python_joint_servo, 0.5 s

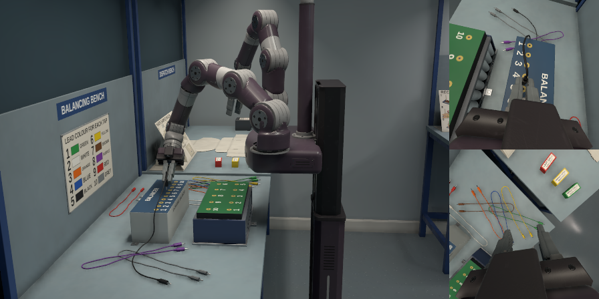R joints 60 -5 19 124 13 29 -35, 243 -452 330, 21 -14 -97, -57 -82 -1, 50. L joints -34 52 15 85 139 -64 -25, 432 94 173, 2 70 -71, 100 0 2, 10. Torso joints 848. Base. Camera 25 1721 696, 12 -96 -24, -99 -12 -2
right.servo_j([1.043, -0.084, 0.335, 2.157, 0.227, 0.513, -0.616])
right.gripper.move(0.050)
left.servo_j([-0.596, 0.900, 0.253, 1.485, 2.426, -1.113, -0.437])
left.gripper.move(0.010)
torso.move(0.848)
base.move(0.000, 0.000, 0.000)

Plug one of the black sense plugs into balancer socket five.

right.servo_j([1.043, -0.082, 0.335, 2.156, 0.227, 0.513, -0.616])
left.servo_j([-0.604, 0.962, 0.237, 1.424, 2.437, -1.143, -0.452])
left.gripper.move(0.000)
